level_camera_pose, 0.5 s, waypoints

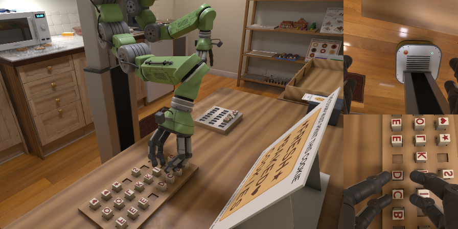R -24 412 512, -28 89 -37, -80 0 60, 24, tips 18 -20 147, 18 20 147, -18 20 147, -18 -20 147. L 158 359 1226, 0 100 0, -46 0 -89, 126, tips 18 74 147, 18 -74 147, -18 -74 147, -18 74 147. Base. Camera 486, -1 46 89, 100 2 0
R494603378472589463420500560024t500500500i500500500m500500500r500500500 L539590556500600500454500411126t500500500i500500500m500500500r500500500 B500500500

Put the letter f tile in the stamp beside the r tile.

R471605345472588462420500560024t500499500r500499500
